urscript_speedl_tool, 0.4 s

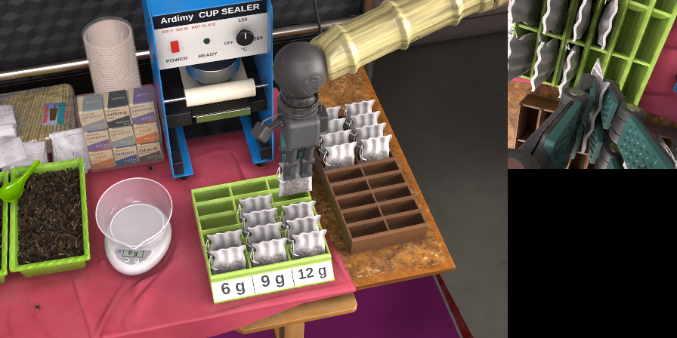R 52 1117 1005, -1 100 1, -21 -1 98, 8. Base. Camera 1274, -2 74 67, 100 2 0

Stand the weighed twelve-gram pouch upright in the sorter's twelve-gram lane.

speedl(in_tool([0.000, 0.000, 0.123, 0.00, 0.00, 0.00]), a=5)
rq_move(243)
set_base([0.000, 0.000, 0.000])
